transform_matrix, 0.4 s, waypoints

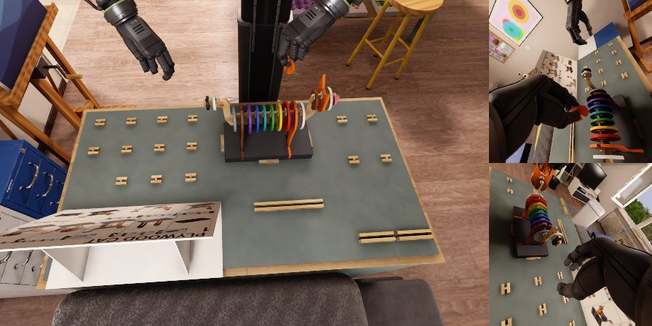R 469 -264 271, 0 0 -100, 65 76 0, 30, tips 12 18 104, 20 60 105, 5 60 105, -8 34 55, -18 33 50. L 466 26 307, 5 -7 -100, -49 87 -9, 1, tips 13 -32 104, 20 -46 106, 6 -46 105, -8 -34 48, -18 -34 43. Base. Camera 931 -64 710, -46 0 -89, -3 100 1
right matrix: -0.763 0.646 -0.005 0.469 0.646 0.763 0.000 -0.264 0.004 -0.003 -1.000 0.271; gripper: 0.030; thumb: 0.012 0.018 0.104; index: 0.020 0.060 0.105; middle: 0.005 0.060 0.105; ring: -0.008 0.034 0.055; little: -0.018 0.033 0.050
left matrix: -0.869 -0.492 0.048 0.466 -0.495 0.866 -0.074 0.026 -0.005 -0.088 -0.996 0.307; gripper: 0.001; thumb: 0.013 -0.032 0.104; index: 0.020 -0.046 0.106; middle: 0.006 -0.046 0.105; ring: -0.008 -0.034 0.048; little: -0.018 -0.034 0.043
base: 0.000 0.000 0.000

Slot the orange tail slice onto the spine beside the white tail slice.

right matrix: -0.763 0.646 -0.005 0.469 0.646 0.764 0.001 -0.264 0.004 -0.003 -1.000 0.271; gripper: 0.029; ring: -0.008 0.034 0.054; little: -0.017 0.033 0.049
left matrix: -0.987 -0.159 0.021 0.499 -0.160 0.983 -0.092 -0.112 -0.006 -0.094 -0.996 0.282; gripper: 0.000; thumb: 0.015 -0.044 0.100; index: 0.018 -0.039 0.103; middle: 0.005 -0.040 0.102
